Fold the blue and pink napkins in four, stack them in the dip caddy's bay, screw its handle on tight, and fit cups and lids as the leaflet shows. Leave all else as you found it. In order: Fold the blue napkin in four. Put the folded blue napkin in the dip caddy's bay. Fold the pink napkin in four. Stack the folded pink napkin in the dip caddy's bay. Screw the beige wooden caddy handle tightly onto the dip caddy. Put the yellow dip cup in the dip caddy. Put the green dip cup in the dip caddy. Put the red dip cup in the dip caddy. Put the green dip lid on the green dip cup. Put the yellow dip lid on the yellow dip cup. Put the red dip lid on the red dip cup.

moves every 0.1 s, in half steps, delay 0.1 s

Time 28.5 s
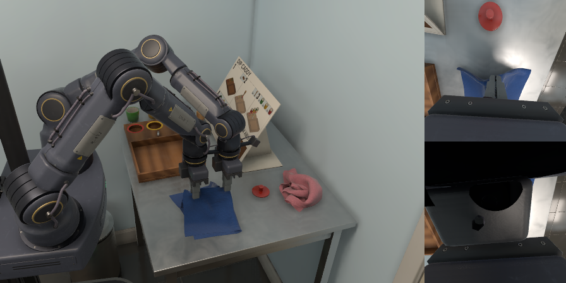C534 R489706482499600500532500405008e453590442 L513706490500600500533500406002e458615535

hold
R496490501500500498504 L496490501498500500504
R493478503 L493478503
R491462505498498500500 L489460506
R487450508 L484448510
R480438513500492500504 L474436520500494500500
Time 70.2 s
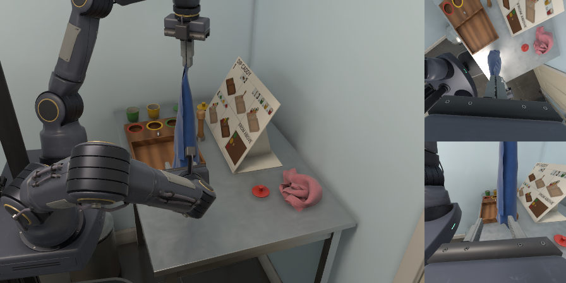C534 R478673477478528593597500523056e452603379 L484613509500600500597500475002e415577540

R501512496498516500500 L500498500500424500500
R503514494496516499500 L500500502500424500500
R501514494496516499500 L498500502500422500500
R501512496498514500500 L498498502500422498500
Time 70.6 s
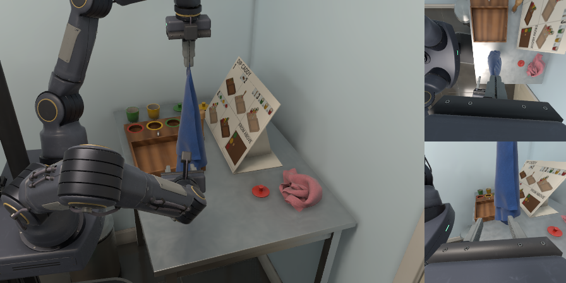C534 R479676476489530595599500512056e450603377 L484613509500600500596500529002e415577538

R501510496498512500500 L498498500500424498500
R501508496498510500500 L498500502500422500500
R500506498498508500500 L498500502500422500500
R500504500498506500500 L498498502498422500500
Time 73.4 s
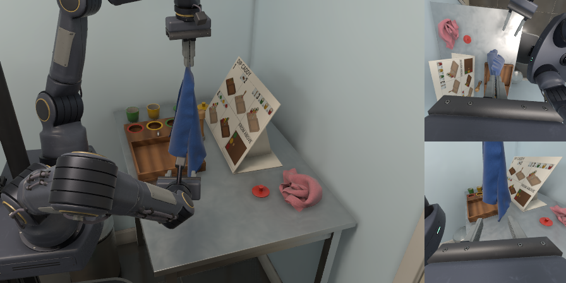C534 R480679474501532595600500499056e448604374 L484613509500600500405500470002e411574528

hold
hold
hold
hold
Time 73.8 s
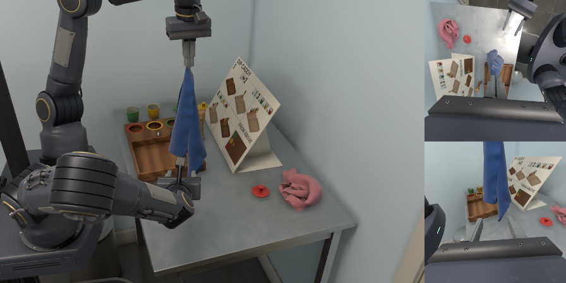C534 R480679474501532595600500499056e448604374 L484613509500600500405500470002e411574528

L495498503
hold
hold
hold
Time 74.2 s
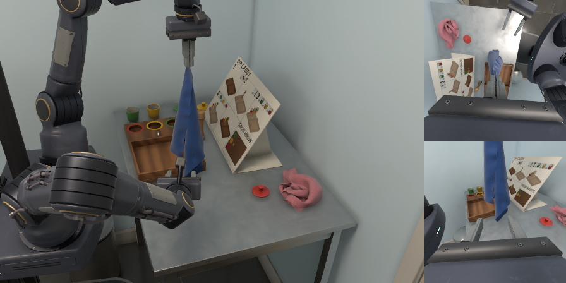C534 R480679474501532595600500499056e448604374 L484613510500600500405500470002e410574528

hold
hold
hold
hold
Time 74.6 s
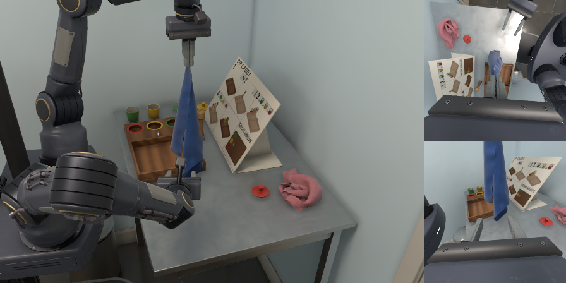C534 R480679474501532595600500499056e448604374 L484613510500600500405500470002e410574528

hold
hold
hold
hold
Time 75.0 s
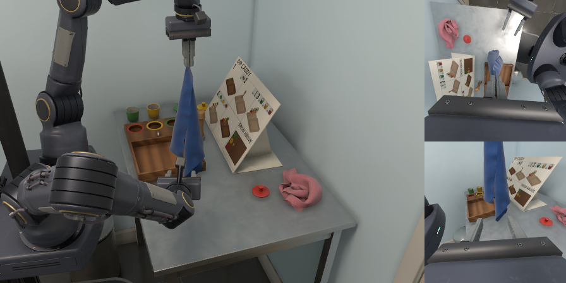C534 R480679474501532595600500499056e448604374 L484613510500600500405500470002e410574528

hold
hold
hold
hold
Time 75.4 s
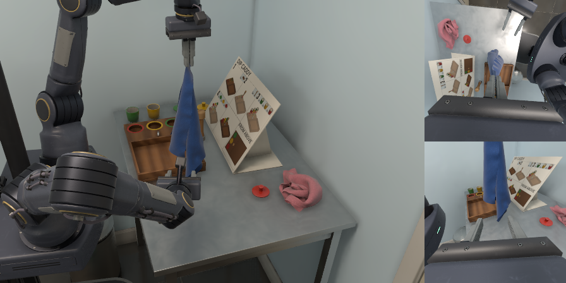C534 R480679474501532595600500499056e448604374 L484613510500600500405500470002e410574528

hold
L498500500496500497500
L498500500490500496500
L496500501485500495500
L498502502477500494500
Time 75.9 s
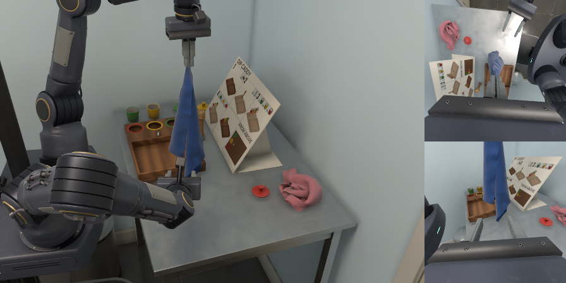C534 R480679474501532595600500499056e448604374 L484613509501600498405500470002e410573529

L498502502469498491500
L498502500464498488500
L496500499458500487500
L498500500452500484500
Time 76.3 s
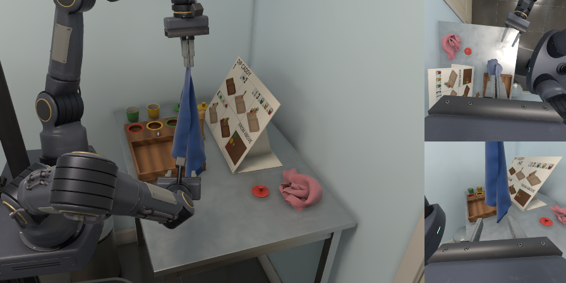C534 R480679474501532595600500499056e448604374 L484613509507597478405500470002e404573536

L498500502450500483500
L498498502450500483500
L498496500450500483500
L498496500450500485500
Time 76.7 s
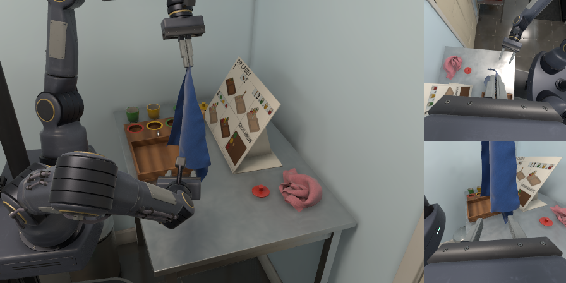C534 R480679474501532595600500499056e448604374 L484614509517583447405500470002e396573544

L498496502454500486500
L497496504460500487500
L496496501467500488500
L496496501473500491500
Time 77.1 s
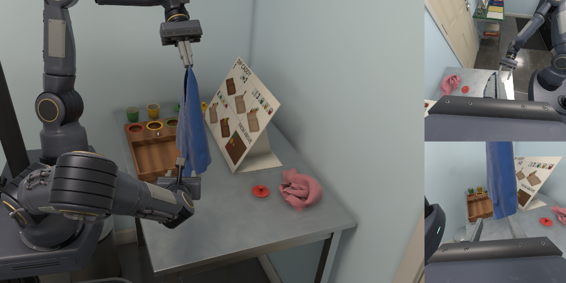C534 R480679474501532595600500499056e448604374 L484613509524559423405500470002e392574548

L496496501481500495500
L498498502488500498500
L498498500494500499500
hold
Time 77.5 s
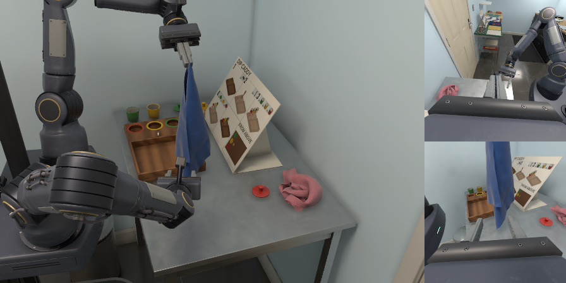C534 R480679474501532595600500499056e448604374 L484613510527546415405500470002e391574549

hold
hold
hold
hold
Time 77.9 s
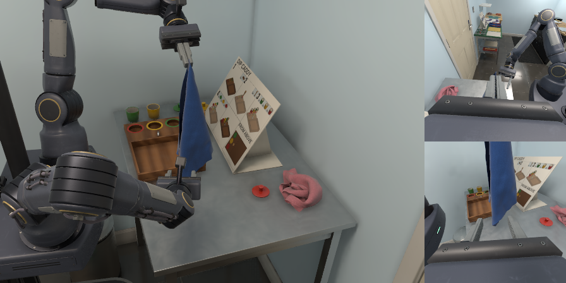C534 R480679474501532595600500499056e448604374 L484613510527545415405500470002e391574549

hold
hold
hold
hold
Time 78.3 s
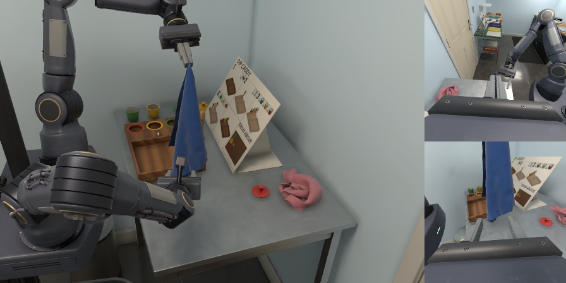C534 R480679474501532595600500499056e448604374 L484613510527545415405500470002e391574549

hold
hold
hold
hold
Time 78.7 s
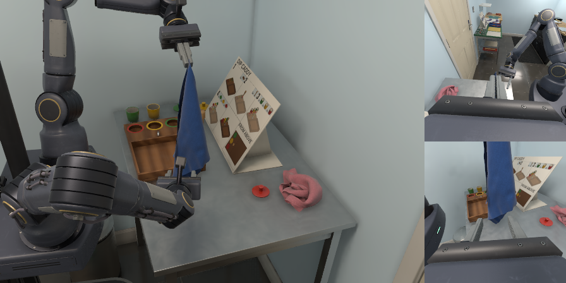C534 R480679474501532595600500499056e448604374 L484613510527545415405500470002e391574549

hold
hold
hold
hold
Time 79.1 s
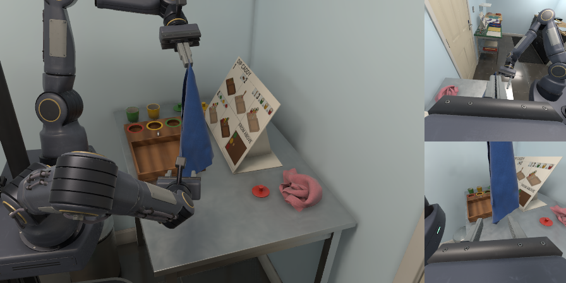C534 R480679474501532595600500499056e448604374 L484613510527545415405500470002e391574549

hold
hold
hold
hold
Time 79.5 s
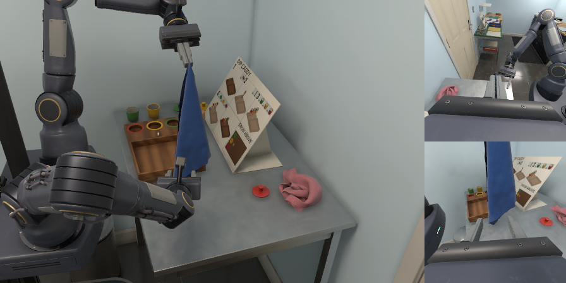C534 R480679474501532595600500499056e448604374 L484613510527545415405500470002e391574549

hold
hold
hold
hold
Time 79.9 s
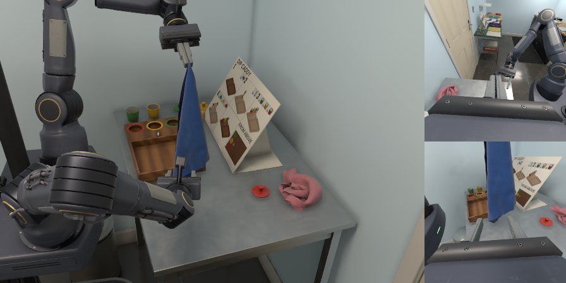C534 R480679474501532595600500499056e448604374 L484613510527545415405500470002e391574549

hold
hold
hold
hold
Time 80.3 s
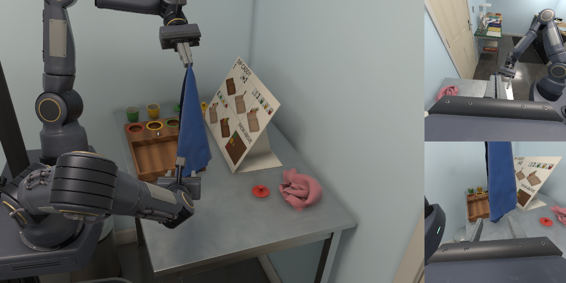C534 R480679474501532595600500499056e448604374 L484613510527545415405500470002e391574549

hold
hold
hold
hold
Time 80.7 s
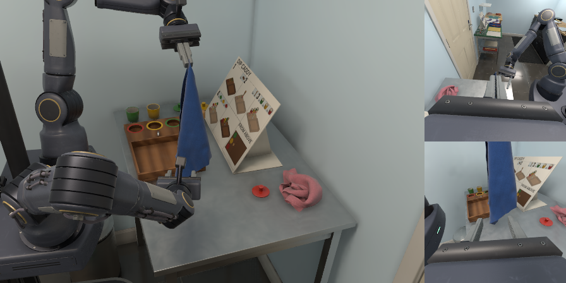C534 R480679474501532595600500499056e448604374 L484613510527545415405500470002e391574549

hold
hold
hold
hold
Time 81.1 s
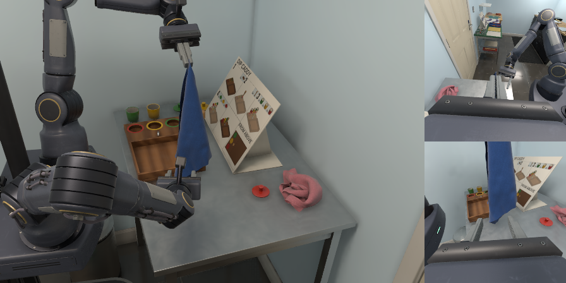C534 R480679474501532595600500499056e448604374 L484613510527545415405500470002e391574549

hold
hold
hold
hold
